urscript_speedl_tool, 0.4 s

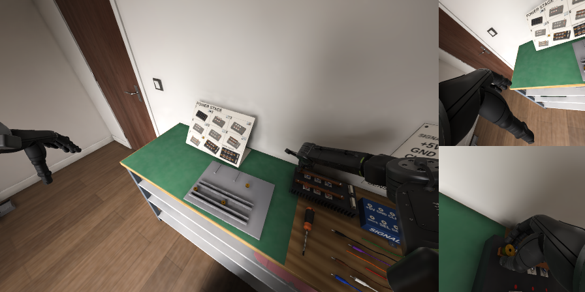R 422 580 501, 1 100 0, 75 0 67, 24, tips 12 20 105, 20 56 106, 5 57 106, -9 34 48, -18 35 43. L -376 260 241, 0 100 0, 13 0 -99, 81, tips 13 10 103, 18 -89 104, 3 -90 105, -11 -90 102, -24 -88 86. Base. Camera 664, 0 65 76, 100 0 0

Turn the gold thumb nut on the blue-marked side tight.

speedl(in_tool([-0.004, -0.002, 0.002, 0.02, 0.00, -1.55]), a=5) # right
rq_move(177) # right
set_thumb([0.001, 0.003, 0.000]) # right
set_index([0.000, 0.000, 0.000]) # right
set_middle([0.000, 0.000, 0.000]) # right
set_ring([0.000, 0.000, 0.007]) # right
set_little([-0.001, -0.001, 0.007]) # right
speedl(in_tool([0.001, 0.000, 0.000, 0.00, 0.00, 0.00]), a=5) # left
rq_move(0) # left
set_thumb([0.000, 0.000, 0.000]) # left
set_index([0.000, 0.000, 0.000]) # left
set_middle([0.000, 0.000, 0.000]) # left
set_ring([0.000, 0.000, 0.000]) # left
set_little([0.000, 0.000, 0.000]) # left
set_base([0.000, 0.000, 0.000])
